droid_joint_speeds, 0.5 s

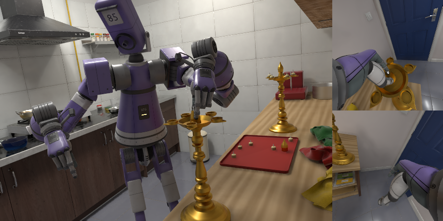R joints 7 42 26 126 59 -85 16, 381 -330 194, 0 26 -97, 100 0 0, 52, tips 15 1 125, 15 93 126, 6 44 75, -10 40 66. L joints 79 21 -35 95 51 -93 35, 557 42 340, -6 -25 -97, -96 28 -2, 11, tips 15 -28 124, 15 -63 125, 7 -45 63, -10 -43 56. Torso joints 503. Base. Camera 1231 -257 505, -94 29 -19, 32 94 -12

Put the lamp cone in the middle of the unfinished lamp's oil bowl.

[0.00, 0.00, 0.00, 0.00, 0.00, 0.00, 0.00, 0.45, 0.000, 0.000, 0.000, 0.000, 0.000, 0.000, 0.000, 0.000, 0.000, 0.000, 0.000, 0.000, 0.00, 0.00, 0.00, 0.00, 0.00, 0.00, 0.00, 0.76, -0.001, 0.031, 0.002, -0.002, -0.034, 0.002, 0.000, 0.003, 0.012, 0.000, 0.003, 0.011, 0.000, 0.000, 0.000, 0.000]
